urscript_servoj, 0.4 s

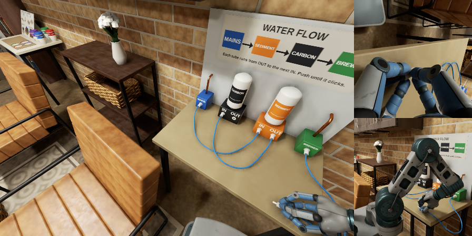R joints 107 -75 27 121 -57 41 -36, 328 -86 37, 6 72 -69, 74 43 51, 12, tips 0 -21 156, 7 0 157, 0 10 158, -21 0 157. Torso joints 502. Base. Camera 11 200 656, 62 32 -72, 46 -89 0
servoj([1.8652, -1.3017, 0.4661, 2.1130, -1.0031, 0.7075, -0.6353])
rq_move(235)
set_thumb([0.000, -0.021, 0.156])
set_index([0.007, 0.000, 0.157])
set_middle([0.000, 0.010, 0.158])
set_ring([-0.021, 0.000, 0.157])
set_torso([0.502])
set_base([0.000, 0.000, 0.0000])

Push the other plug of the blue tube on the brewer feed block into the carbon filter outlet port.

servoj([1.8225, -1.3591, 0.2810, 2.1924, -0.9945, 0.5692, -0.3699])
rq_move(255)
set_thumb([0.000, -0.009, 0.151])
set_index([-0.016, 0.000, 0.142])
set_middle([0.000, -0.013, 0.143])
set_ring([0.000, 0.000, 0.145])
